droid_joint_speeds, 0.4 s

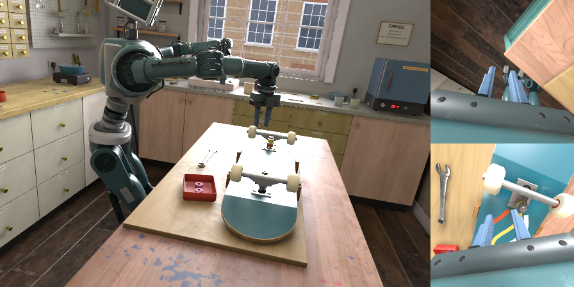R joints 107 46 -108 82 -77 86 116, 532 -290 171, 0 0 -100, 99 13 0, 34. L joints 100 51 -86 80 -85 103 -147, 519 329 233, -1 0 -100, 5 -100 0, 26. Torso joints 417. Base. Camera 48 -1445 492, 24 91 -32, 97 -22 10

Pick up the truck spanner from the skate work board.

[0.04, 0.31, 0.08, 0.65, -0.09, 0.05, -0.88, 0.69, 0.00, 0.00, 0.00, 0.00, 0.00, 0.00, 0.00, 0.76, 0.000, 0.000, 0.000, 0.000]
